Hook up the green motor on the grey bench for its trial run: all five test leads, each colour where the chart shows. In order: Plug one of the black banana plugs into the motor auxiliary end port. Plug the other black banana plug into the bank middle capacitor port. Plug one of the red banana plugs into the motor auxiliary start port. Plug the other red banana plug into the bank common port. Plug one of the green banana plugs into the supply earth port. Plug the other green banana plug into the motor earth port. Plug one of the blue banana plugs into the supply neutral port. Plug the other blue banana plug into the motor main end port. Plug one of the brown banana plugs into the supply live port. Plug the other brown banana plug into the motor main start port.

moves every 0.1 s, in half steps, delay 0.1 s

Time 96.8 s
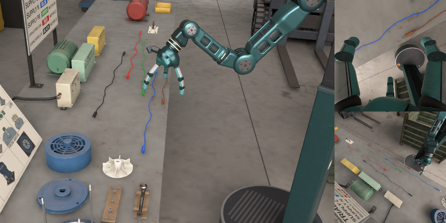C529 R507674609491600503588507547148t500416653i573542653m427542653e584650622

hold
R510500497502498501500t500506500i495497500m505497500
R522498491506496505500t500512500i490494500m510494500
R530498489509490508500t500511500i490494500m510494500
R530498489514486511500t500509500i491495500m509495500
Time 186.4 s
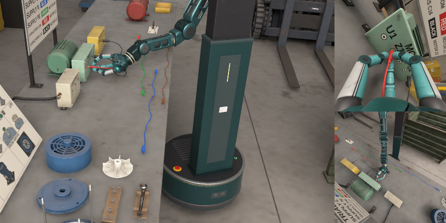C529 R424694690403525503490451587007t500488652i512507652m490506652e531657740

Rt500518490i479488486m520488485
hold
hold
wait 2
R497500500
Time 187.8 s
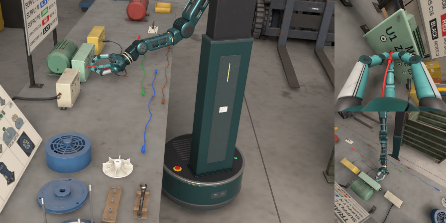C529 R421694689403525503490451587006t500489652i511506651m491505651e528655739

hold
R478498503
R490498503
R499498502
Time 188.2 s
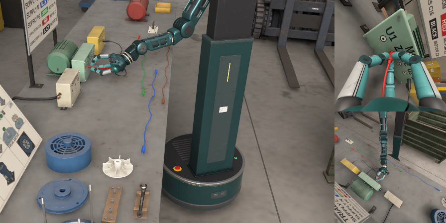C529 R422694689403525503490451587006t500489652i511506651m491505651e528655738

R503498502
R506498502
hold
hold
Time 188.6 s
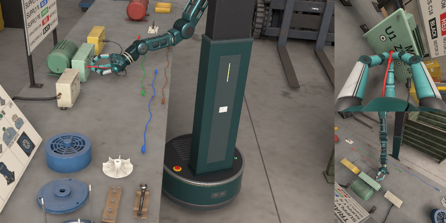C529 R422694690403525503491451587006t500489652i511506651m491505651e529656739

R503500502t500523486m527485479
R500500503t500516490i479488486m519489485
Rt500501497i495497496m504498496
R502498501t500491501i506503501m492504501
R502494501t500490501i508505501m491505501
R504490501t500490501i508505502m490506502
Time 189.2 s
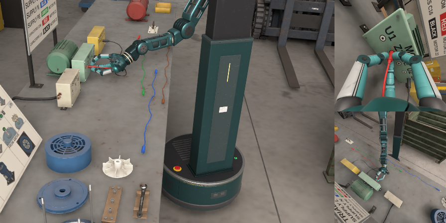C529 R422694690403525503491451587011t500486651i512507651m489506651e529656739

R506482499t500496500i504503501m495503501
R508476499t500501500i501500500m501500500
R518468504t500506499i494497498m507496498
R527462511500504500500t500502500i498499500m502499500
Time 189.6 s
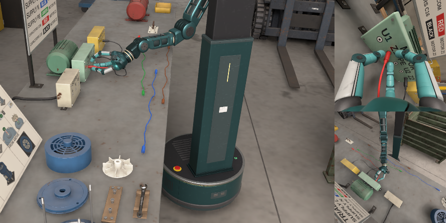C529 R423690690403525503490451587027t500478652i519511652m481511653e531657740

R535460533498512499500t500503499i496497498m504498498
R539466557497520495500t500499501i501501501m498501501
R539480579493526492500
R535492594495532491500
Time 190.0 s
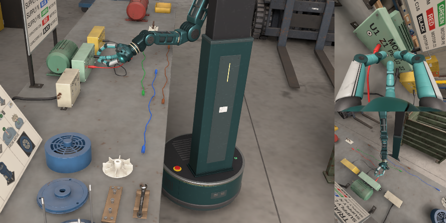C529 R431682697404527510496453588019t500481652i515509651m485509651e539661745

R532500602494534488500
R529500602493534487500
R529502602491534485500
R529502602491534485500
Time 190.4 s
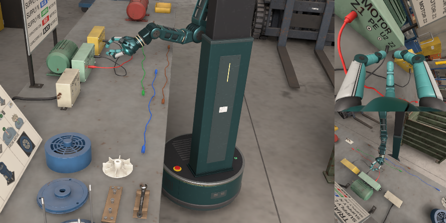C529 R439681722414538533515458589022t500480653i517510652m483510653e547665753

R530502605493534487500
R530502605493534489500
R530502605492534491500
R529502602493534492500
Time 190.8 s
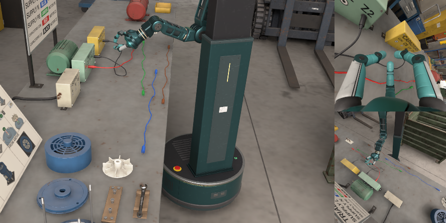C529 R446682745428548550533461586022t500480653i517510652m483510653e552666758

R529502602495534493500
R529504602497534495500
R529504602500532497500
R529502602501532498500
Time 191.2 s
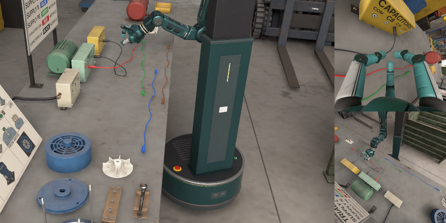C529 R453683768445554564552463577022t500480653i517510652m483510653e555667761

R529502602503532500500
R529504602503534500500
R530504600504532498500
R530504600504532498500
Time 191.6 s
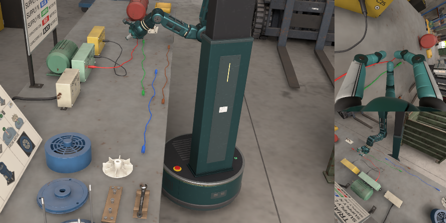C529 R460683788460553574567462564022t500480653i517510652m483510653e557667763

R528506601502532497500
R526510597501530496500
R521520583501528496500
R514530567501524496500
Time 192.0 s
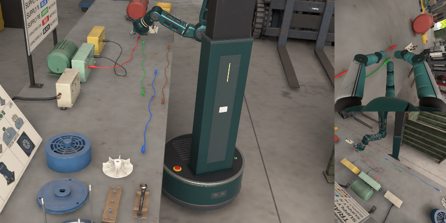C529 R467686813482553583580459543022t500480653i517510652m483510653e554667765

R505534542500514497500
R501532524500508500500
R501520511
hold
